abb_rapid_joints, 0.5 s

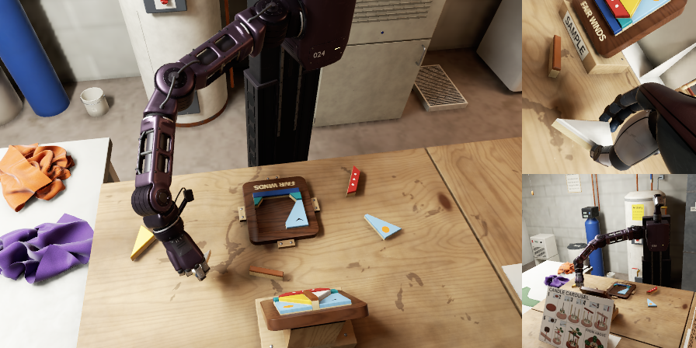R joints 75 77 -100 51 138 -44 -61, 457 -566 70, 0 0 -100, 98 22 0, 25, tips 12 20 104, 20 59 106, 5 56 104, -8 35 48, -18 34 43. Torso joints 719. Base. Camera 858 -613 874, -55 30 -78, 47 88 0
MoveAbsJ [74.7,77.0,-100.3,51.1,138.3,-44.2,-61.0], vmax, fine, tool0;
g_MoveTo 24.9;
Set_thumb [12.4,19.9,104.3];
Set_index [20.4,58.8,105.7];
Set_middle [5.3,56.1,104.5];
Set_ring [-8.1,35.3,47.6];
Set_little [-18.1,34.2,43.3];
Set_torso [719.1];
Set_base [0.0,0.0,0.0];

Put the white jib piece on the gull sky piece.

MoveAbsJ [72.5,77.7,-96.4,52.2,135.4,-44.1,-58.9], vmax, fine, tool0;
g_MoveTo 10.3;
Set_thumb [15.4,36.0,100.3];
Set_index [18.8,48.8,103.5];
Set_middle [5.3,51.1,103.5];
Set_ring [-9.1,36.3,46.6];
Set_little [-18.1,35.2,42.3];
Set_torso [749.6];
Set_base [-0.1,-0.2,0.0];
